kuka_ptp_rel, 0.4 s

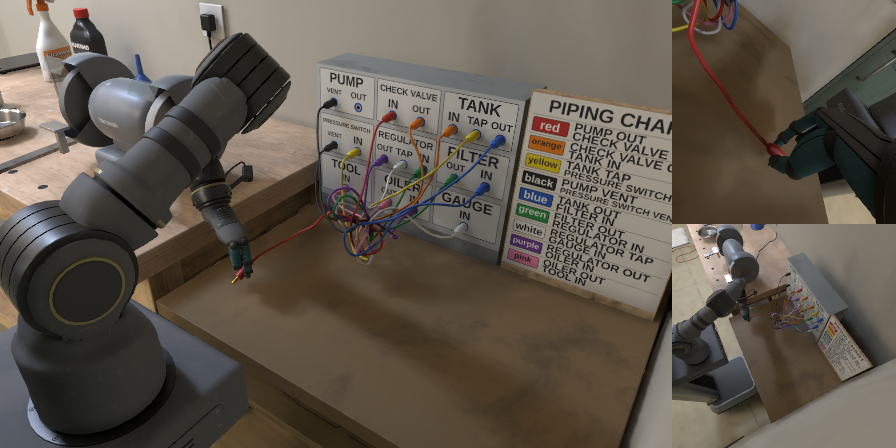R joints 10 59 55 102 124 -94 10, 372 113 32, 3 -8 -100, -47 -88 6, 1, tips 12 30 104, 19 50 105, 5 38 53. Torso joints 543. Base. Camera -119 -444 550, 69 51 -51, 59 -81 -1

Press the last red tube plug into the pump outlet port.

PTP_REL {A1 -2.76, A2 4.07, A3 -2.34, A4 -8.80, A5 0.14, A6 -1.76, A7 -1.22}
GRIP(0.0)
SET_thumb({thumb_x 1.0, thumb_y 0.2, thumb_z 0.6})
